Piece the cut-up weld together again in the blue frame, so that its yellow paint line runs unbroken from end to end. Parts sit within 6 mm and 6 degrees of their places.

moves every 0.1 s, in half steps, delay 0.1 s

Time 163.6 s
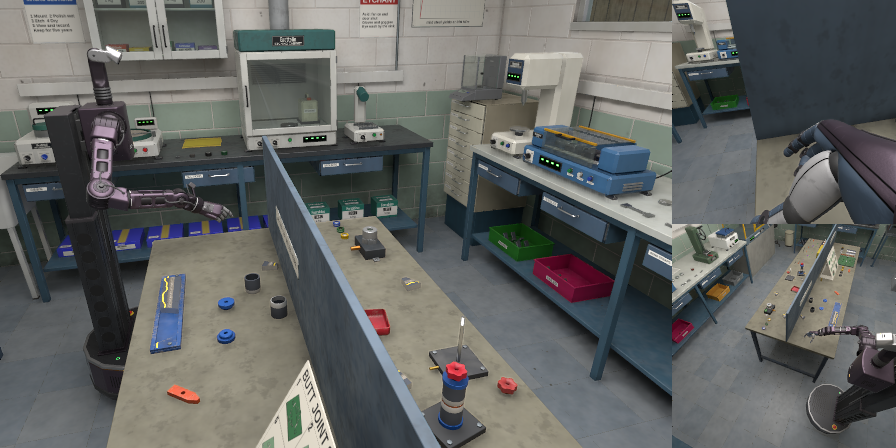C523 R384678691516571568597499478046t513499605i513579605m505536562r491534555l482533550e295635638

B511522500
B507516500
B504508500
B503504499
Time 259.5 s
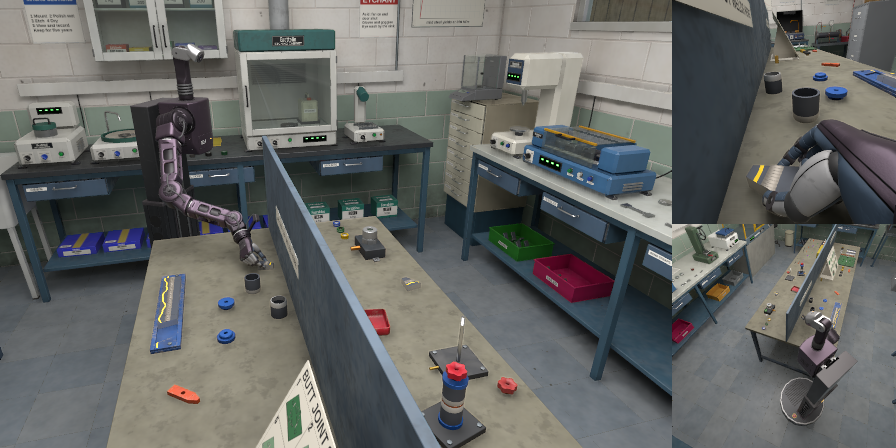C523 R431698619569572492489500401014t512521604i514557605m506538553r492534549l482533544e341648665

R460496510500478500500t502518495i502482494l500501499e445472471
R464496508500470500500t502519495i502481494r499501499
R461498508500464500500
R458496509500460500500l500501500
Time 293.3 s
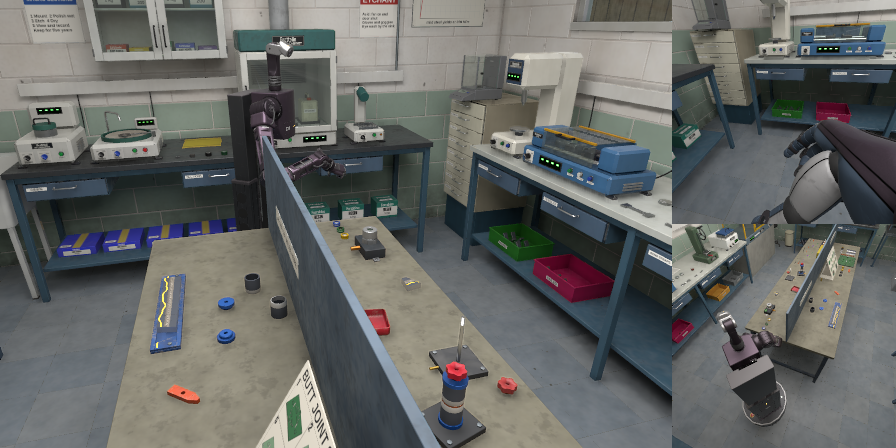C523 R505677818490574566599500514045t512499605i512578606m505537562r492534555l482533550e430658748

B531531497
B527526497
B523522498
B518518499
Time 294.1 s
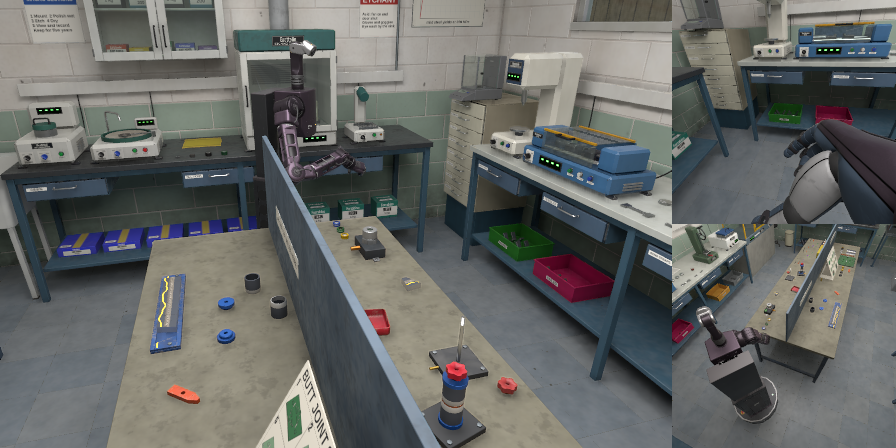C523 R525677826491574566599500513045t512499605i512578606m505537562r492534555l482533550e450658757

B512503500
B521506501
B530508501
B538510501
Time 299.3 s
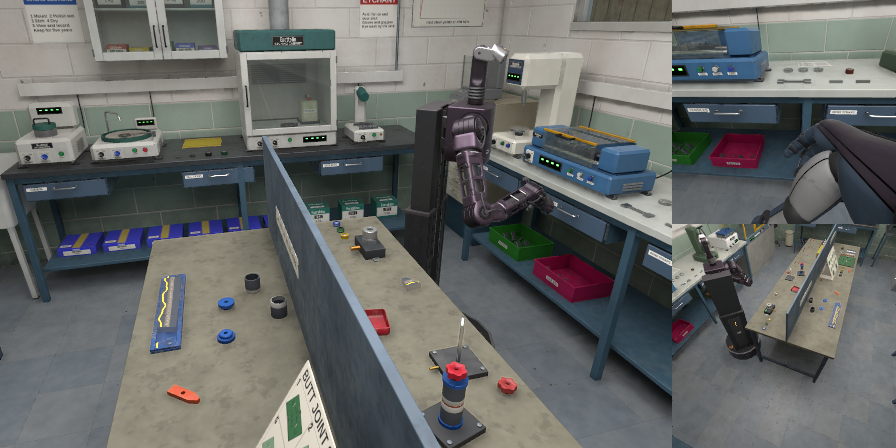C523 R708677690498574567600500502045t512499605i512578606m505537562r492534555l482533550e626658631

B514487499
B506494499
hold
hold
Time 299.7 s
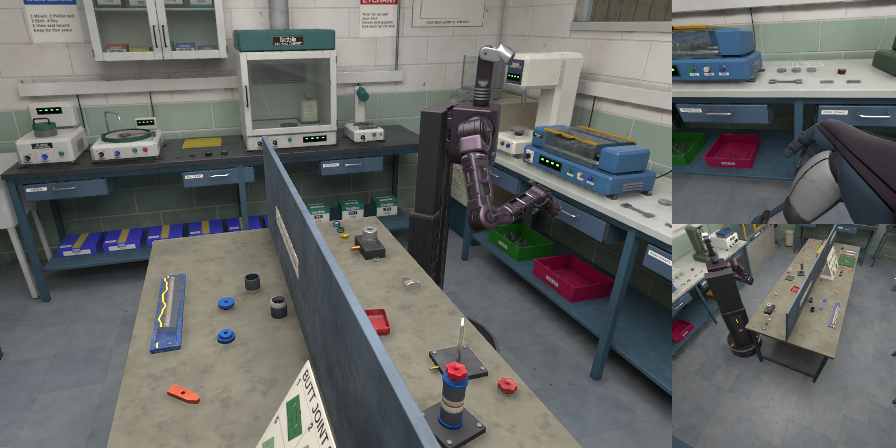C523 R709677686498574567600500502045t512499605i512578606m505537562r492534555l482533550e627658626

hold
hold
hold
hold
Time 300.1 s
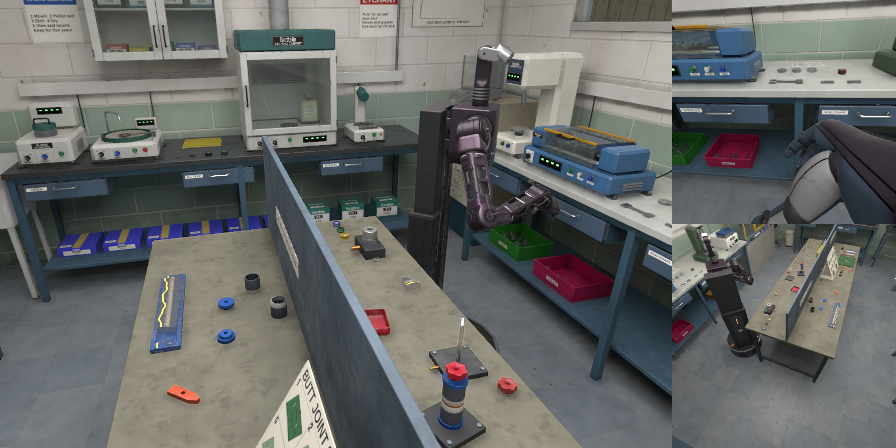C523 R709677686499574567600500502045t512499605i512578606m505537562r492534555l482533550e627658626

hold
R484496491500494500500
R467494477497486500500
R445494463497478500500
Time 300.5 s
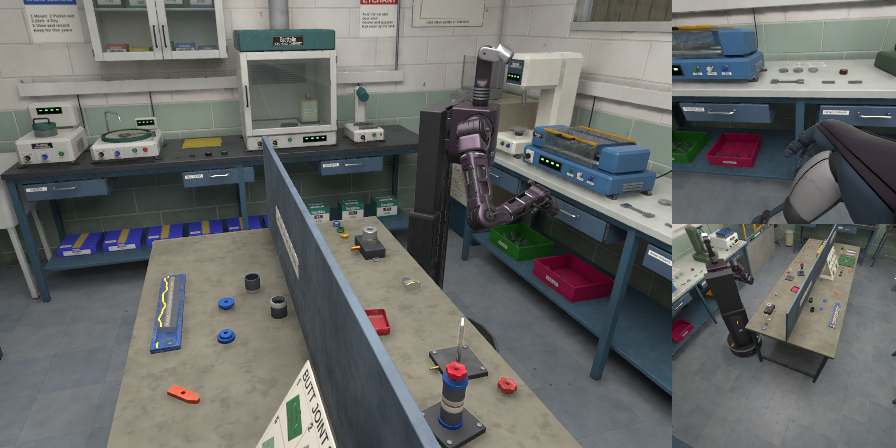C523 R706677684496575566600500506045t512499605i512578606m505537562r492534555l482533550e625655622

R429496454496470499500
R418496446496466499500
R413496442496464499500
R409498438496462499500
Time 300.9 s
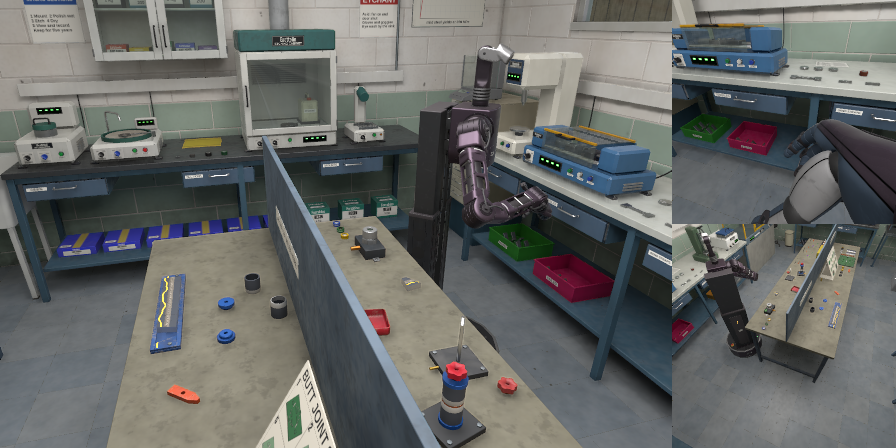C523 R690676673482577562596500528045t512499605i512578606m505537562r492534555l482533550e616644609

R409498438496460499500
R408500440496460499500
R408500440497460500500
R408500440498460499500
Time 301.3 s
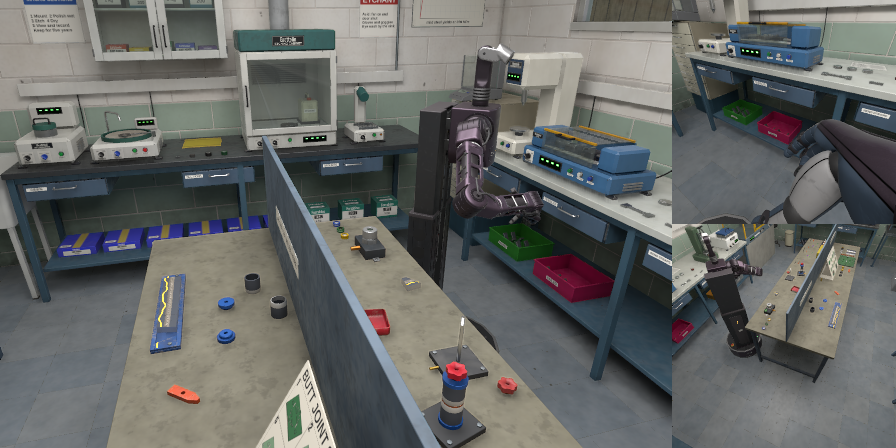C523 R670676660468579553585500552045t512499605i512578606m505537562r492534555l482533550e605630601

R409502441497462498500
R408502440497462498500
R408502440496460499500
R408504440496460499500
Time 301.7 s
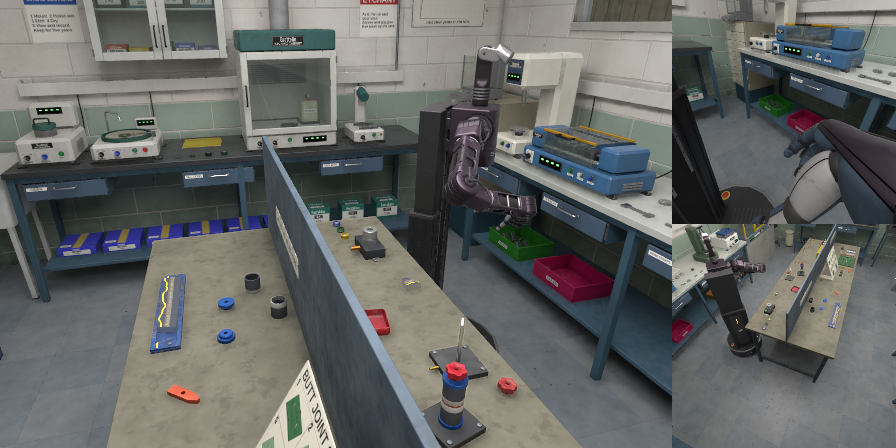C523 R651676647457581541568500573045t512499605i512578606m505537562r492534555l482533550e596618598

R408504440497460498500
R408504440497462498500
R406504442497462498500
R406504442498460496500
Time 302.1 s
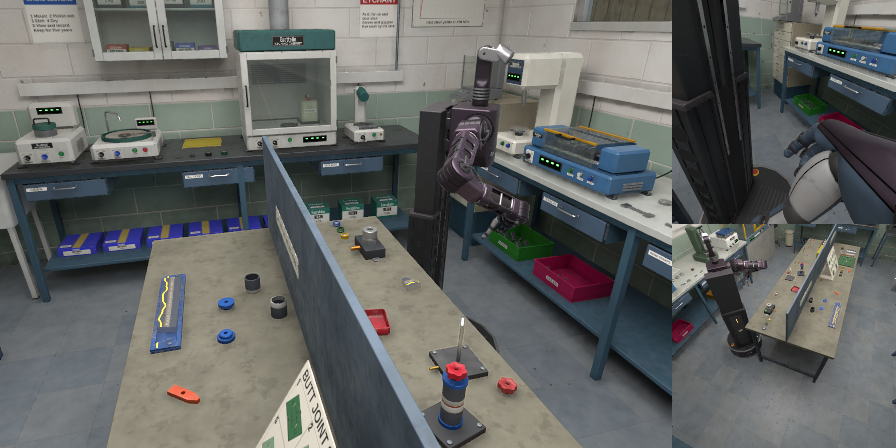C523 R632677634450582527547500588045t512499605i512578606m505537562r492534555l482533550e591606597

R408506440498460496500
R408506440498462496500
R406508442497462498500
R406508442497460498500
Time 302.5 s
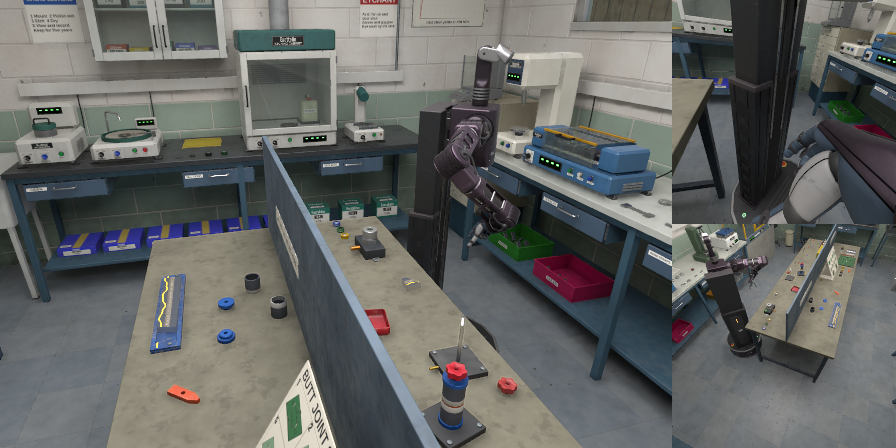C523 R613678621448584512522500597045t512499605i512578606m505537562r492534555l482533550e588596597

R405508440498460496500
R408508440500462497500
R408510440500462497500
R408512443501462496500
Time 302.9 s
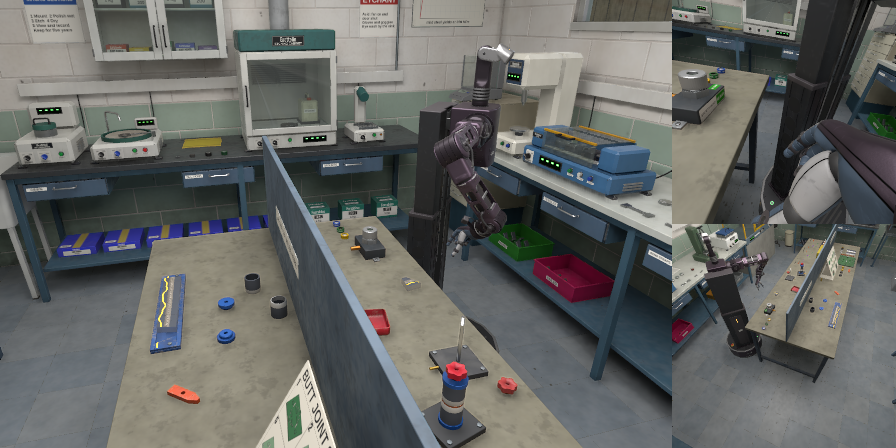C523 R594680609449586498496500600045t512499605i512578606m505537562r492534555l482533550e587589597

R406514442499462494500
R406518442499462494500
R409522441500462497500
R419526448500466497500
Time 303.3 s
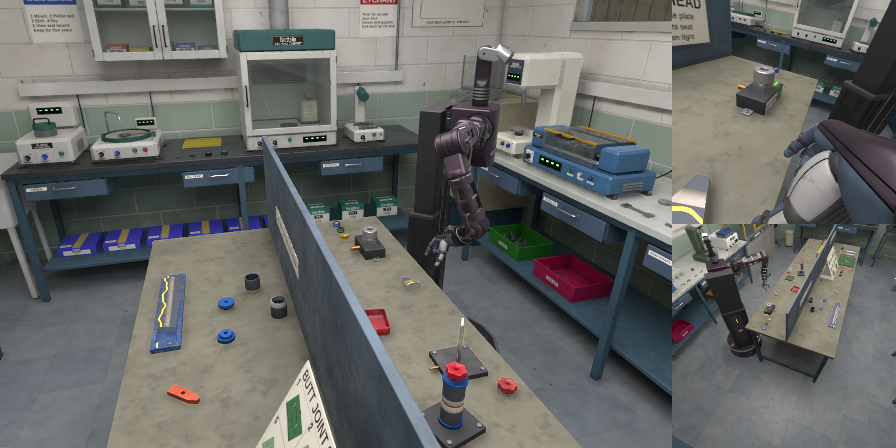C523 R575684596454588486470500595045t512499605i512578606m505537562r492534555l482533550e587586597

R433530456500470497500
R455530471500480497500
R474528485500488500500
R491520496
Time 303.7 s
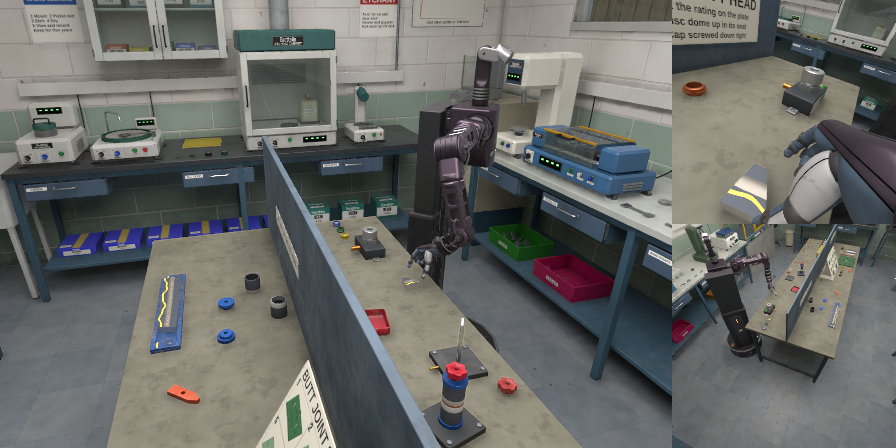C523 R564690589458588479456500590045t512499605i512578606m505537562r492534555l482533550e586591598

hold
hold
R502498501
R502498501
R498504499
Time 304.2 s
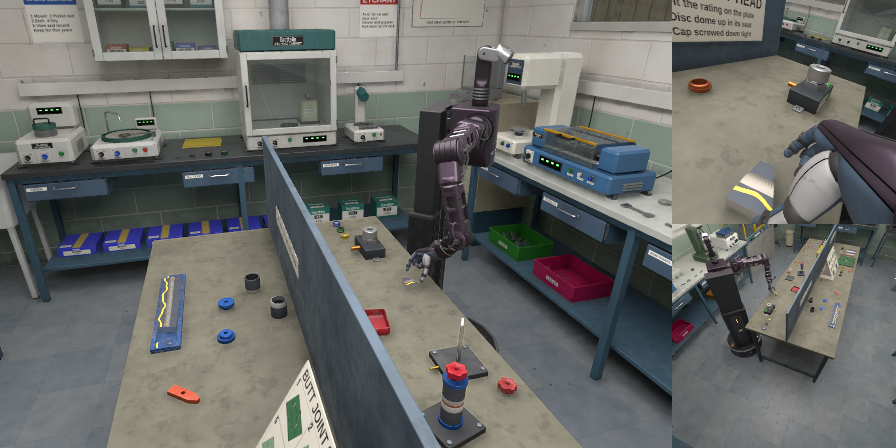C523 R564691588458588479455500589045t512499605i512578606m505537562r492534555l482533550e586592598

R494514498
R491520496
R489522494
R489520494t500501500i500499500
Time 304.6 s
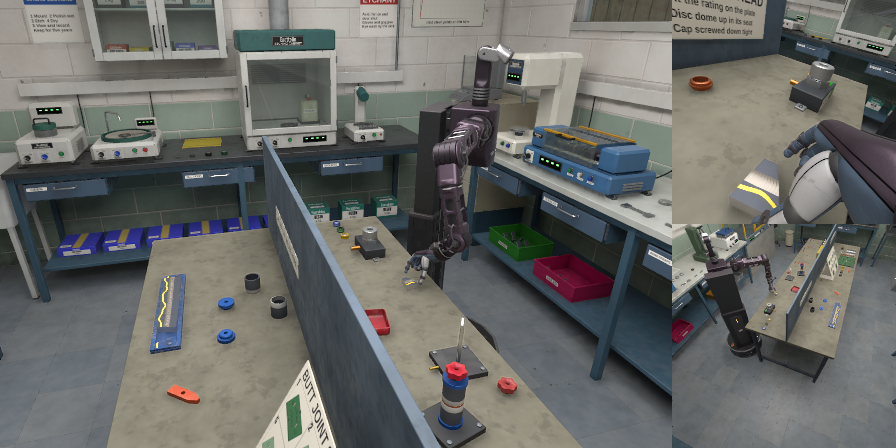C523 R562694587458588479455500589045t512499605i512578606m505537562r492534555l482533550e586596598

R491516496t501508501i501493501m500500499r500500499l501500499
R494510498t500502500i500499500m500500501r499500500l501500500
Rt501509500i501492500m500500499r500500499l500500499
Rt500499500i500502500m500500501r500500501l500500501
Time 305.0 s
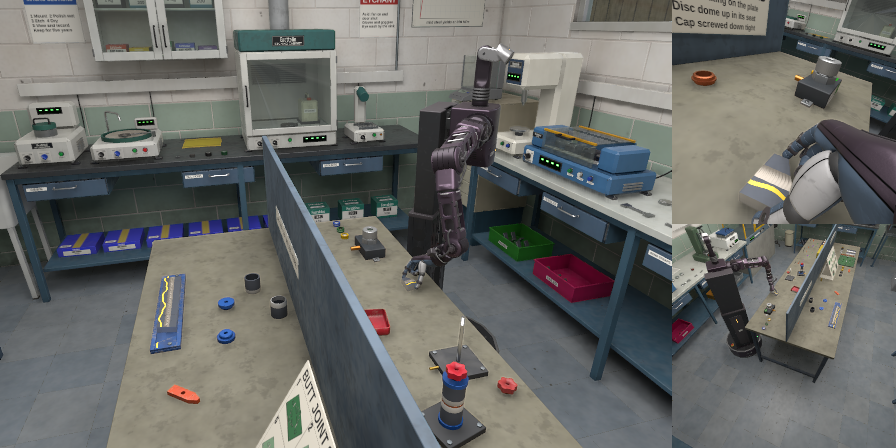C523 R560697586458588479455500589040t513504605i513575606m505536562r492534555l482533549e586599598

Rt500507500i500493500m500500498r500500499l500500499
Rt500501499i500499499m500500501r500500501l500500501
Rt500500499i500500499
Rm500500501
Rt500507500i500493500m500500499r500500499l500500499
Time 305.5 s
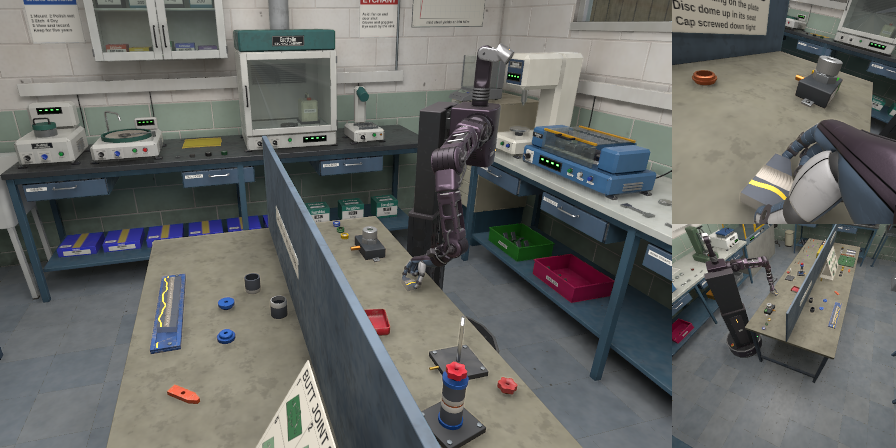C523 R560697586458588479455500589036t513506604i513573605m505537562r492534555l482533550e586599598

Rt501519498i501481498m500500497r500500497l501500498
Rt501521497i501479497
Rt501521497i501479497m500500497l501501498
Rt501521497i502479497m500500497r500500498l501500498
Rr500500498
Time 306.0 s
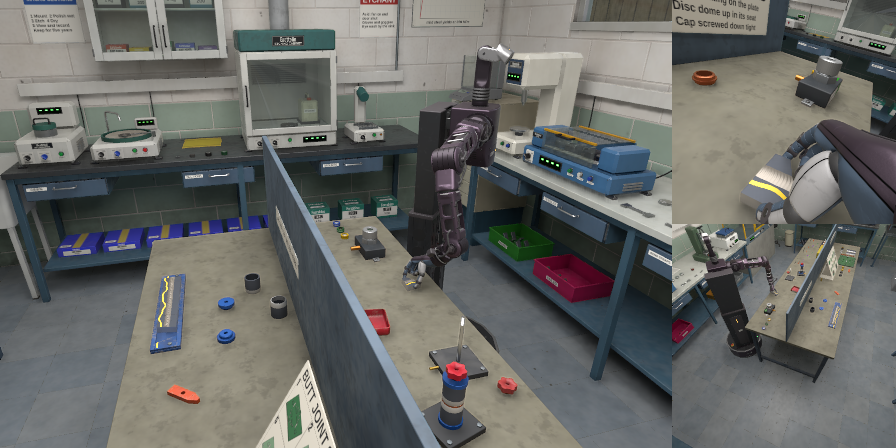C523 R560697586458588479455500589031t513509604i512570605m505537559r492534553l483533548e586598598

Rm500500497r500500498l500500498
Rr500500498l500500498
hold
Rm500500498r500500498l500500498
hold
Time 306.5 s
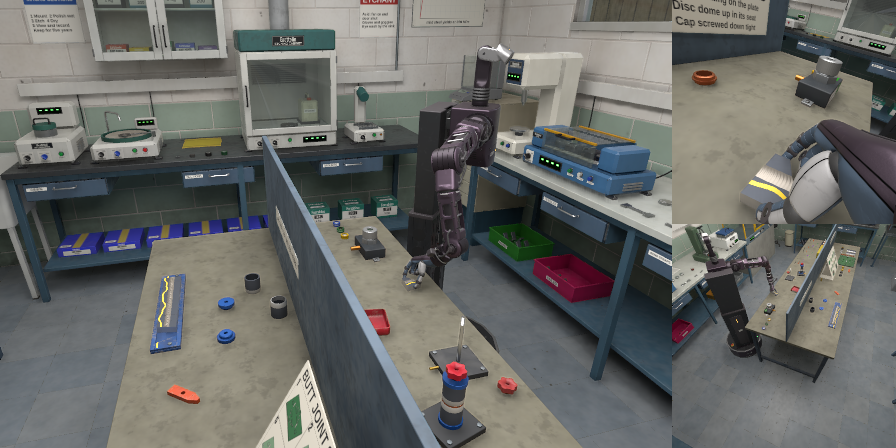C523 R560697586458588479455500589031t513509604i513570605m505537555r492534549l482533544e586598598

hold
Rm500501498r500501499l500501499
R503498500
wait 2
Rr499501499l500501499
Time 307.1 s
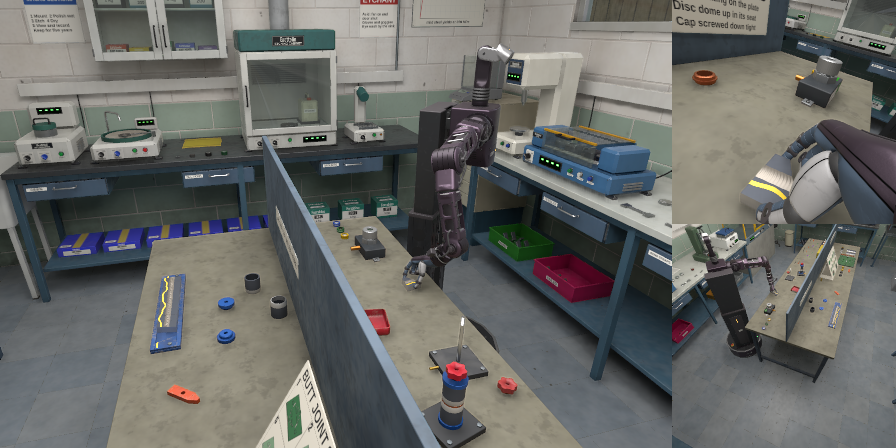C523 R560697586458588479455500589032t512509605i513570605m505538553r492535547l482535543e586599598

hold
R502496501
R502486501
R505472504
R517458510500506500500
R534448521500512500500
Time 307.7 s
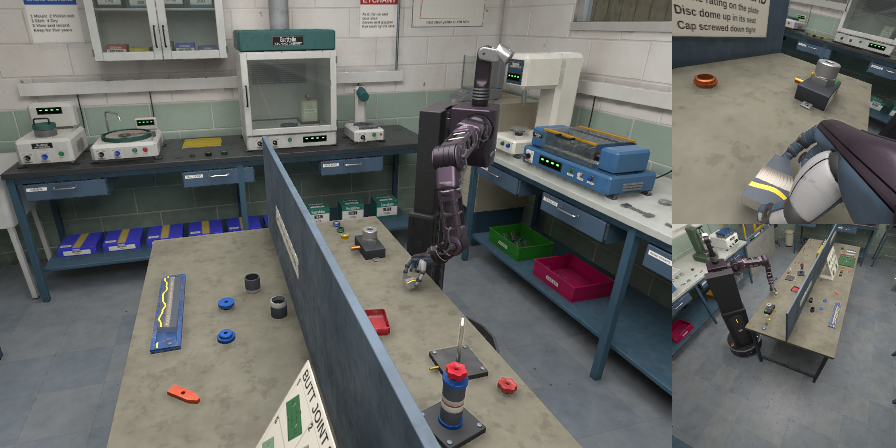C523 R561693587458588479456500590032t512509604i513570605m505538553r491535547l482535542e586594598

R562448537500522500500
R585454550500530500500
R599464555500534500500
R601472556500536500500
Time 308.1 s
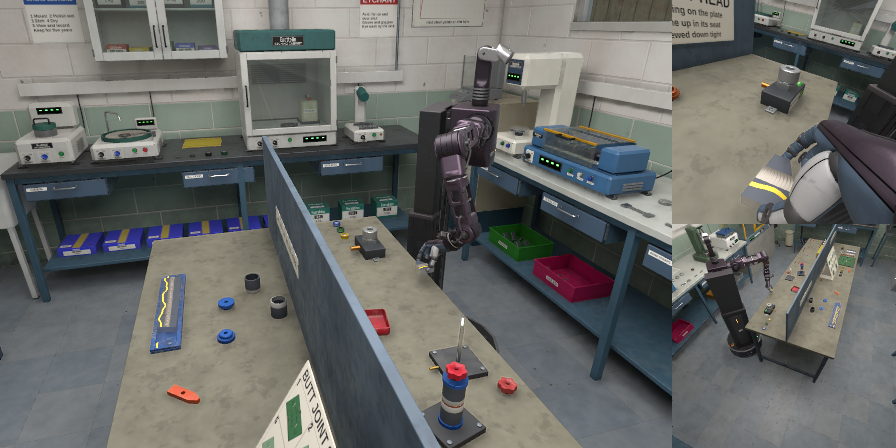C523 R576684596455588487473501596032t511509604i513570605m505538553r491535547l482535542e587586597

R604478559502538501500
R605480560502538501500t504521497r500501500
R604484559501538498500
R604486559501538498500
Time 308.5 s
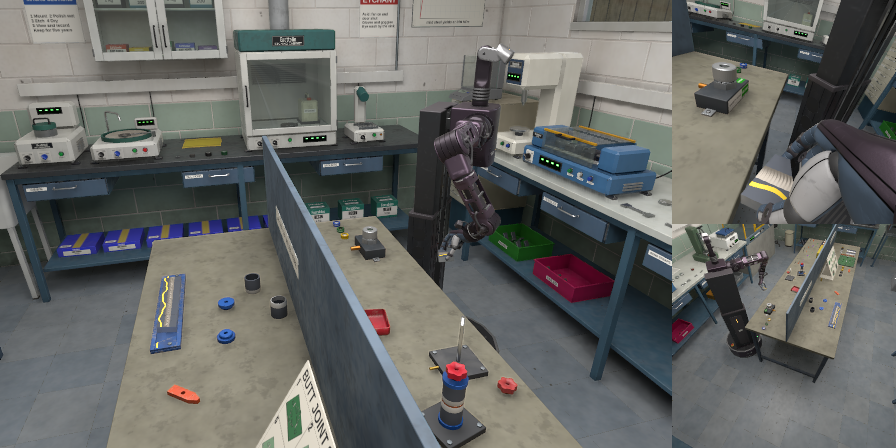C523 R596680608453588499499500600032t513509605i513570605m505538553r491536547l482535542e587587597

R604486559500538500500
R607488561500538500500
R607490561501538498500
R602490560501538498500
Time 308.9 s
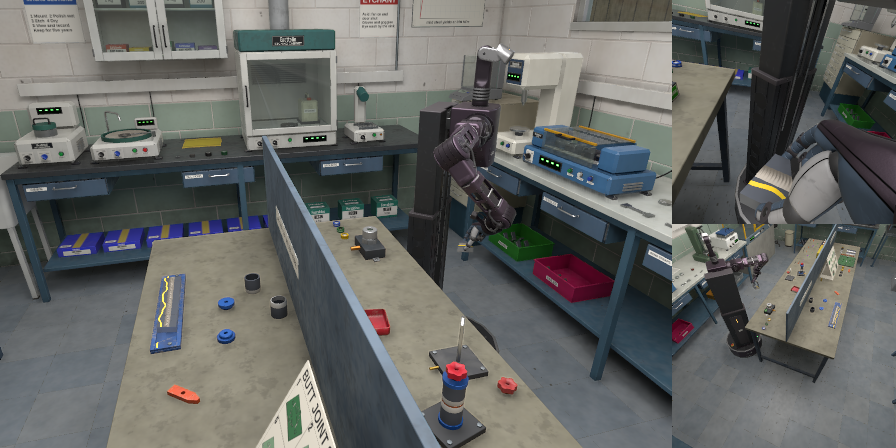C523 R617678620454588511524500597032t513509605i513569605m505538553r491536547l482535542e588594597

R602490560500538500500
R604492559500538500500
R604494559501536498500
R604494561501538498500
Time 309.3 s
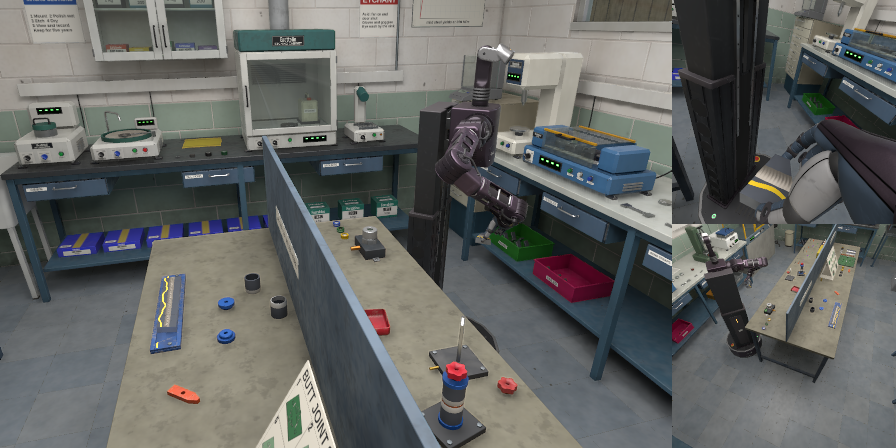C523 R638676632458588523548500588032t513509605i513569605m505538553r491536547l482535542e591605597

R604494561500538500500
R602494560500538500500t501522497
R602494560501538498500
R602494560501538498500
